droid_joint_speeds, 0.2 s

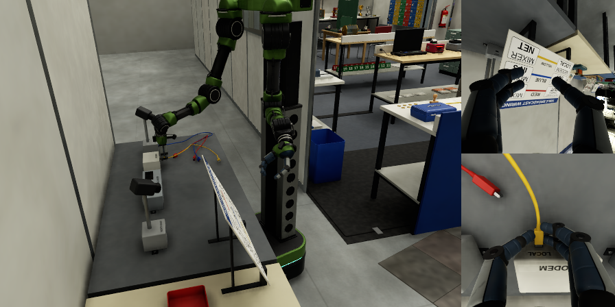R joints -13 21 61 -36 -97 -67, 555 -172 47, 0 2 -100, 17 99 2, 8, tips 0 -13 143, 12 12 146, -12 13 146. L joints 62 -18 119 -8 -37 -106, 346 589 230, 76 31 -57, -37 93 0, 44, tips 0 31 145, 12 -30 146, -12 -30 147. Torso joints 816. Base. Camera 1042 1612 899, -41 -81 -42, -88 47 -3

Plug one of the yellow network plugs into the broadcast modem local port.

[0.03, 0.10, -0.15, 0.00, 0.06, 0.01, 1.00, 0.000, 0.000, 0.000, 0.000, 0.000, 0.000, 0.000, 0.000, 0.000, -0.01, 0.00, 0.00, -0.01, 0.00, 0.01, 0.65, 0.000, 0.000, 0.000, 0.000, 0.000, 0.000, 0.000, 0.000, 0.000, 0.000, 0.000, 0.000, 0.00]
